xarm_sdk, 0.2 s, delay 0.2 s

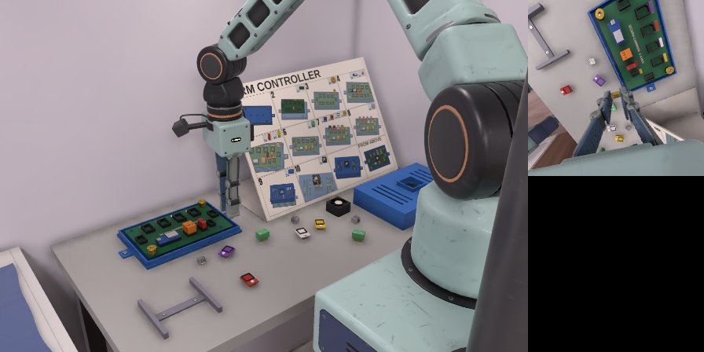R 555 -22 87, -1 0 -100, 99 -17 -1, 20. Base. Camera -210 449 598, 72 -52 -45, -59 -81 -1
arm.set_servo_cartesian([555.4, -21.5, 87.3, -179.3, -0.1, 80.1])
arm.set_gripper_position(121)
base.move(0.0, 0.0, 0.0)

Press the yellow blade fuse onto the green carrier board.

arm.set_servo_cartesian([612.0, -10.0, 70.4, -180.0, 0.0, 89.4])
arm.set_gripper_position(0)
base.move(0.1, 0.0, 0.0)
